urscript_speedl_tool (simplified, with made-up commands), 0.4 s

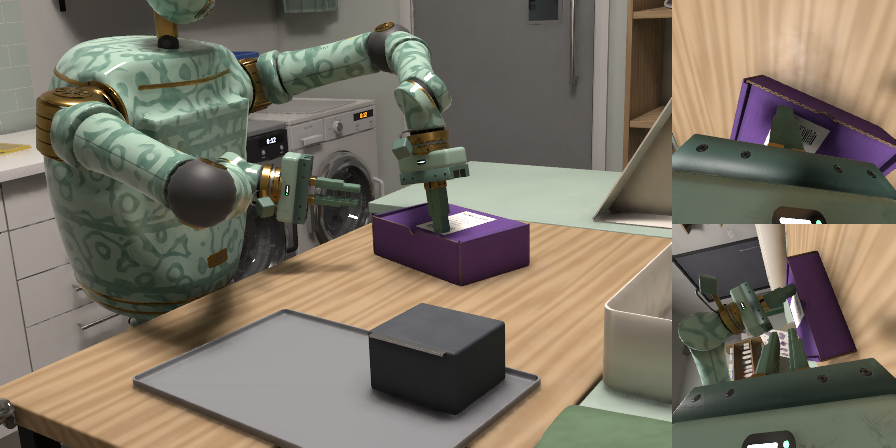R 7 328 1369, 98 17 -9, -17 99 0, 13. L 149 375 1318, 10 98 -20, -65 21 73, 0. Base. Camera 459, -2 26 96, 100 6 0

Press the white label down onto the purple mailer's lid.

right: speedl(in_tool([0.000, 0.000, 0.000, 0.00, 0.00, 0.00]), a=5)
right: rq_move(224)
left: speedl(in_tool([-0.001, 0.016, -0.042, 0.00, 0.00, 0.00]), a=5)
left: rq_move(255)
set_base([0.000, 0.000, 0.000])
